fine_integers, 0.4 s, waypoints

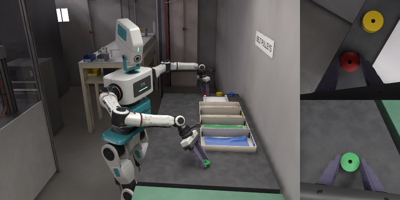R 664 -230 18, 57 3 -82, 6 -100 0, 49. L 284 767 16, 10 18 -98, 88 -48 0, 49. Base. Camera 1093 -1391 844, -51 78 -36, 85 53 -5
66411,-23024,1751,-29812,-841,-9410,4907,28373,76657,1619,-26046,-15362,-2720,4921,0,0,0

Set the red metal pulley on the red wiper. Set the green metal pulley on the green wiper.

66213,-22233,7149,-29743,-1109,-9388,4040,28698,76202,6397,-26198,-15139,-2758,4031,-8,-1,2
